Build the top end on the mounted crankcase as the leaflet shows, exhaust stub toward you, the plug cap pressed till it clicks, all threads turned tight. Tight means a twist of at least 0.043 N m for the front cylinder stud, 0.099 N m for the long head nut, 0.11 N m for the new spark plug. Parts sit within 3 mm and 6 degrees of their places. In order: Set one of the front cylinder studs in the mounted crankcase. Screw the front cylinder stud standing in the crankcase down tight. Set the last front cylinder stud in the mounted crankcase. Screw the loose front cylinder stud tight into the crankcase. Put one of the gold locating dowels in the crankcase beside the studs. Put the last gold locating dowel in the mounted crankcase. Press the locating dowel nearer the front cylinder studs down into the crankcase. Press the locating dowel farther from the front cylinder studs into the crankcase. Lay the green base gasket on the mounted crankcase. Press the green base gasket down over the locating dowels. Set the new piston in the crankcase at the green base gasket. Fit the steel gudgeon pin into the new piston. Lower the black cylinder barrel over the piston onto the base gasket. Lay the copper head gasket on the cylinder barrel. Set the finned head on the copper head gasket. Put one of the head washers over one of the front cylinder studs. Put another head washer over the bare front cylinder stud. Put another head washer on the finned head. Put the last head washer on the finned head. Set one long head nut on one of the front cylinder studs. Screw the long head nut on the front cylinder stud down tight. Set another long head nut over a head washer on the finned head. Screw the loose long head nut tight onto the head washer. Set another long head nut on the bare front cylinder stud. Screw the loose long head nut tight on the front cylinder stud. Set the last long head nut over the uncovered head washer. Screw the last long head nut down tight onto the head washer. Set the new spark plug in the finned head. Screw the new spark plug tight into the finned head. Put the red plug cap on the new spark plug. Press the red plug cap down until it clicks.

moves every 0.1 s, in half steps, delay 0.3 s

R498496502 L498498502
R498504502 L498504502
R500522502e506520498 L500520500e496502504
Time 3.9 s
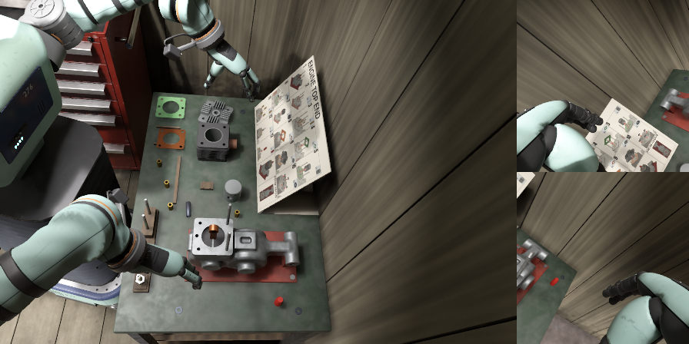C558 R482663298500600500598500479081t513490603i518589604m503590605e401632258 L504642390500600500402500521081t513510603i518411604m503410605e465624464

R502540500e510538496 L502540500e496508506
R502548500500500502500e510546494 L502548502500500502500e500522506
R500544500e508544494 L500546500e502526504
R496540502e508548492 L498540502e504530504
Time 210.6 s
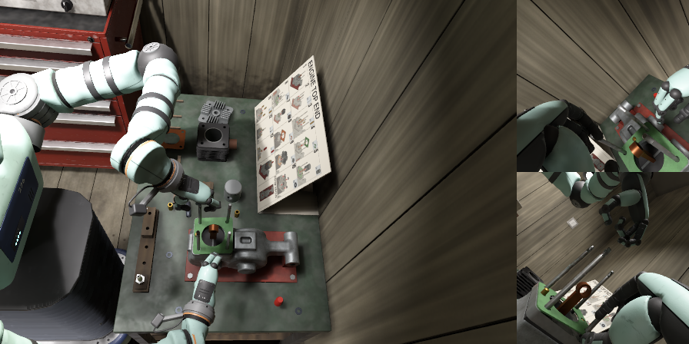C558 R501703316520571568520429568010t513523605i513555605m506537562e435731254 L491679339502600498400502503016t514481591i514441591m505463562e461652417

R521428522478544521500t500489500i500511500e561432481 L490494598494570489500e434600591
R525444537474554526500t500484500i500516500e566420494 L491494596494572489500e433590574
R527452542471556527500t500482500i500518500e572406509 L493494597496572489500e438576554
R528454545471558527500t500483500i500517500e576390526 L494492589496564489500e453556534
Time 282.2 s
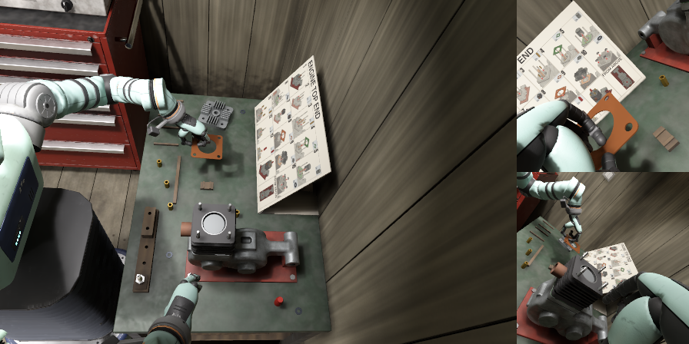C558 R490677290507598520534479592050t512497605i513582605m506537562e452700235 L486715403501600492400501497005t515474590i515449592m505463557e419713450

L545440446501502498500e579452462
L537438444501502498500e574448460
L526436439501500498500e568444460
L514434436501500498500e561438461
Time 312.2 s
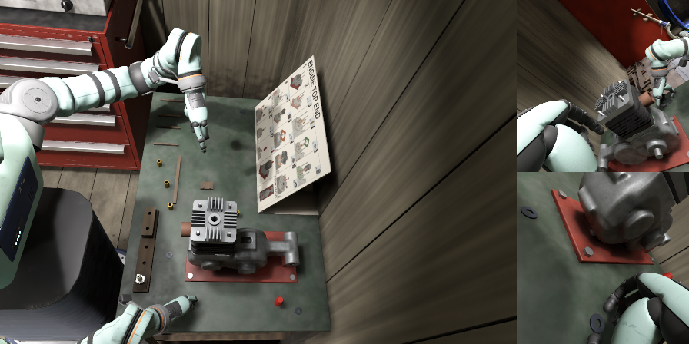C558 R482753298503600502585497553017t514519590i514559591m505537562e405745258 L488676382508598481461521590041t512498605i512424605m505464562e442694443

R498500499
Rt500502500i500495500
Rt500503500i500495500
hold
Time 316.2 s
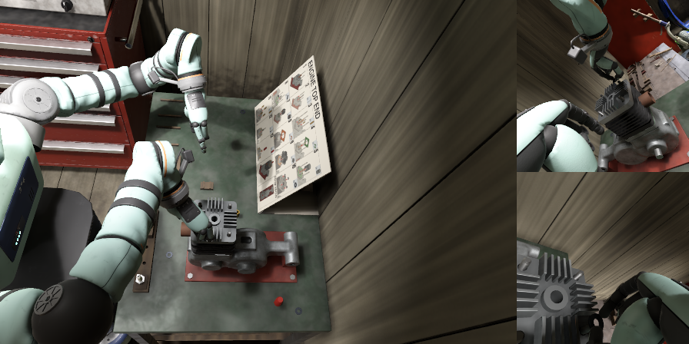C558 R492685327502600497573496431007t514525591i515550591m505538553e458625273 L487676382508598481461521590041t512498605i512424605m505464562e442694443

hold
hold
R496498498
hold
hold
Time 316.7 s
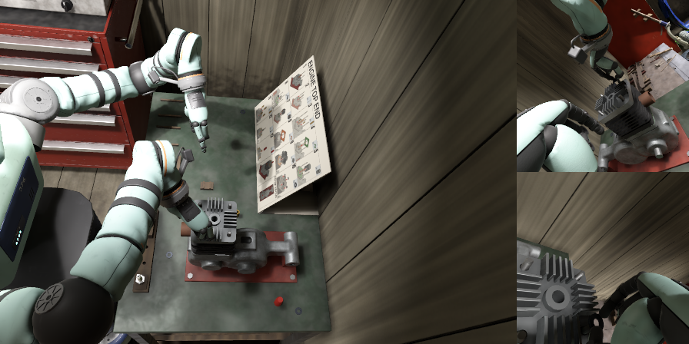C558 R492685327502600497573496432007t514525591i515550591m505538553e458625273 L488677382508598481461521590041t512498605i512424605m505464562e442694443

hold
R498502495504500495500e497496497
R497506492508500492500e494492493
R494508493
R495506496
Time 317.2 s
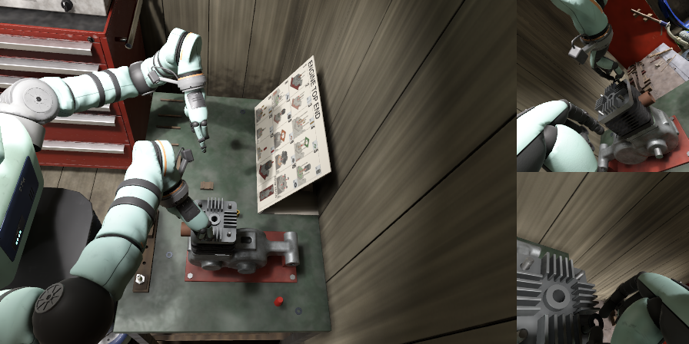C558 R492685327503600498573496432007t514525591i515550591m505538553e457624273 L488677383508598481461521590041t512498605i512424605m505464562e442694443

R498504499501500498500
hold
hold
hold
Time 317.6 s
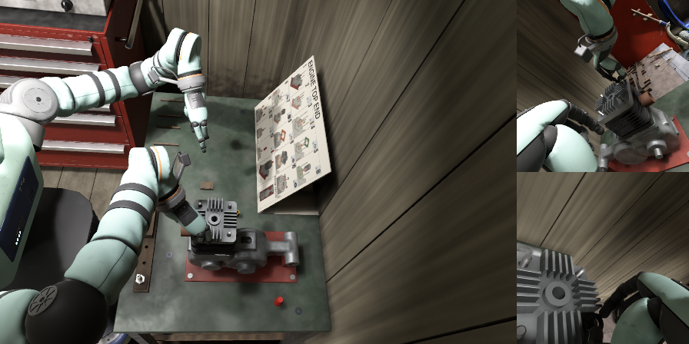C558 R492687326506600501573496431007t514525591i515550591m505538553e457624272 L487676382508598481461521590041t512498605i512424605m505464562e442694443

Rt500503499i500498499
Rt499500500i500499500
Rt500499500i500501500
Rt500498500i500502500
Rt500497500i500503500
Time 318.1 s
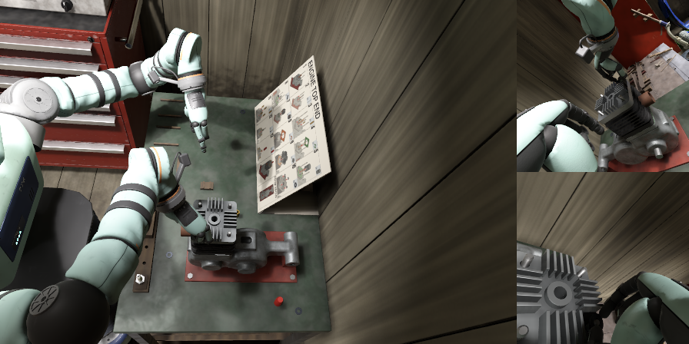C558 R492688327507600501573496431007t514525591i515550592m505538553e457624272 L488677382508598481461521590041t512498605i512424605m505464562e442694443

Rt500496500i500504500
Rt500494500i499508500m500499504
Ri499508500m500500505
Rt500496500i498507500m500500505
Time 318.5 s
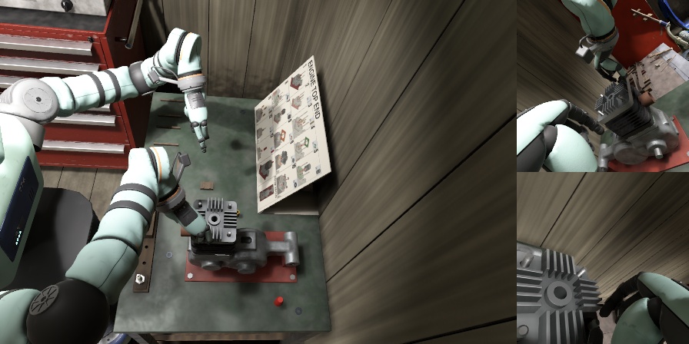C558 R492688327507600501573496431010t514522590i515553591m505538553e457624272 L487676382508598481461521590041t512498605i512424605m505464562e442694443

R499498497i499505500m500500505
R499488497t501500500i500501500m500499505e494490504
R499470497t501503500i501496500m500499503e481472505
R496466498t501506499i501492499m500500498e481474505
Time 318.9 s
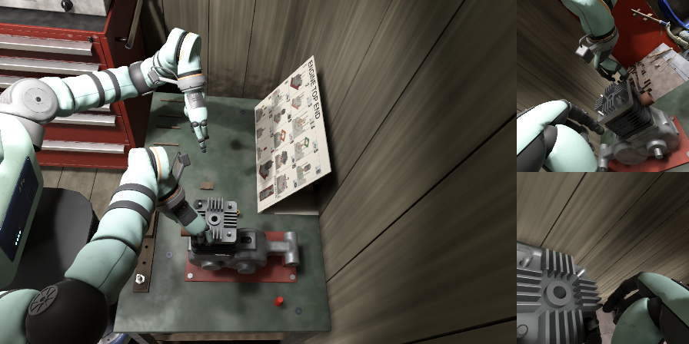C558 R492687326507600501573496431018t513518590i514560591m505537558e457624272 L487676382508598481461521590041t512498605i512424605m505464562e442694443

R496480498m500500497
Rt500499500i500500501m500500502
R499496497t500498501i500504501
Ri499504501
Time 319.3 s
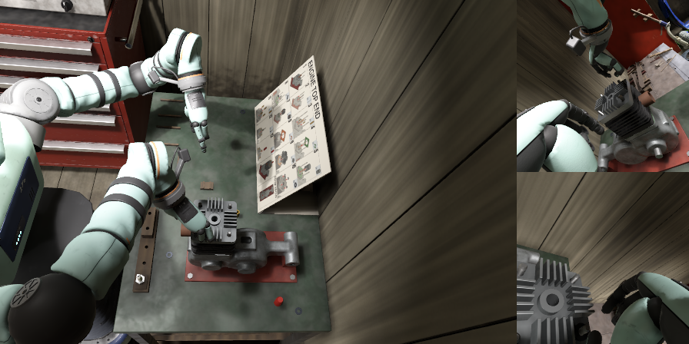C558 R492683327507600501573496431011t514522590i515555590m505537559e453619273 L487677383508598481461521590041t512498605i512424605m505464562e442694443

hold
hold
R467500510500472500500t500498500i500502500e493492491
R440506524499444502500e495494476
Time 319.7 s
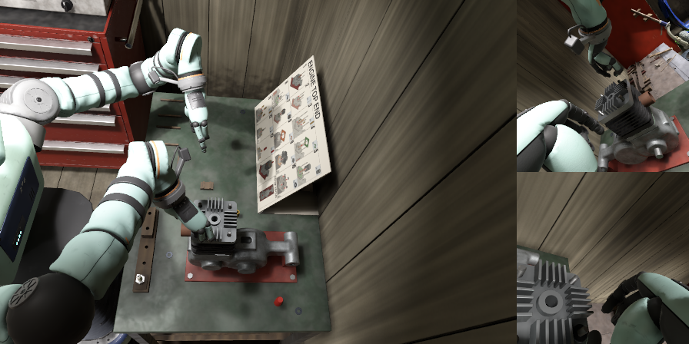C558 R492683326506600501573496431014t514520591i514558591m505536562e453619273 L488677382508598481461521590041t512498605i512424605m505464562e442694443

R432514525499432502500e511518465
R440524522500430500500
R451536518500430500500
R458546517499428502500
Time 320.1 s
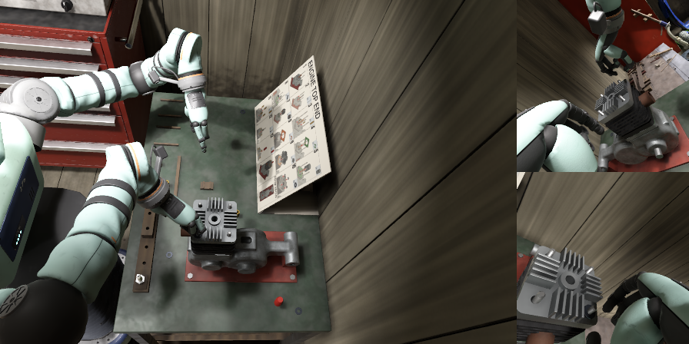C558 R482684331506600502592496460017t514519591i514560591m505536563e453619268 L487676383509598481461521590041t512498605i512424605m505464562e442694443

R468558512499428502500e545600447
R477566508500428500500e542622442 Le501504498
R486576503500428500500
R492586499500428500500
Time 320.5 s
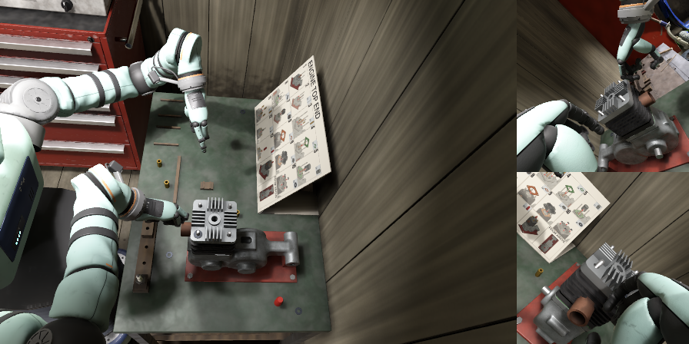C558 R473695335504600503599496513017t514518591i514560591m505536563e460633259 L488677383508598481461521590041t512498605i512424605m505464562e442694443

R496590498500428500500
R499590497501428498500
R499592497499428497500
R499594497498428499500
